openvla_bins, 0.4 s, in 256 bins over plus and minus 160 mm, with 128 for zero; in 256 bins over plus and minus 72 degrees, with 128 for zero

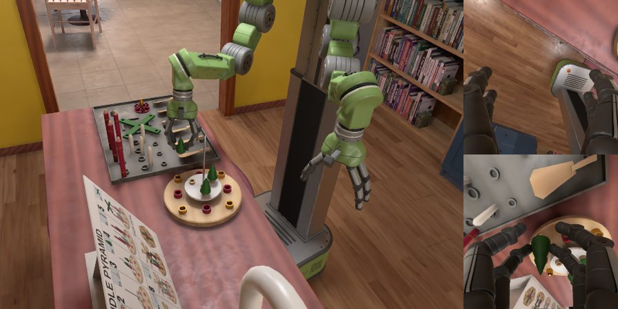R -159 -38 1289, -8 88 47, 100 7 4, 38, tips 18 -27 147, 18 27 146, -18 19 150, -18 -20 150. L 247 77 973, -5 80 60, -76 -42 49, 126, tips 18 74 147, 18 -74 147, -18 -74 147, -18 74 147. Base. Camera 879, 4 -79 -61

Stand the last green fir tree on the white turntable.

143 169 85 130 90 97 77 128 128 128 128 128 128 128 128 128 128 128 128 128 128 128 128 128 128 255 128 128 128 128 128 128 128 128 128 128 128 128 128 128 128
